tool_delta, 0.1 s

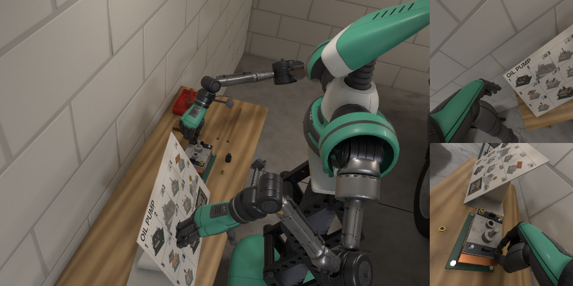R 29 1047 1170, 0 100 0, -56 0 -83, 0, tips 15 36 123, 16 56 124, 7 44 72, -10 40 64, -22 39 58. L 68 790 553, 0 100 0, 100 0 -9, 96, tips 15 12 123, 21 -106 124, 4 -106 125, -13 -107 122, -28 -104 102. Base. Camera 1132, 7 67 74, 99 -11 0

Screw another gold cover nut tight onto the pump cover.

R499499501500500500506t499496500i499504500m500500499r500500500l500500500 L500500500 B500500500
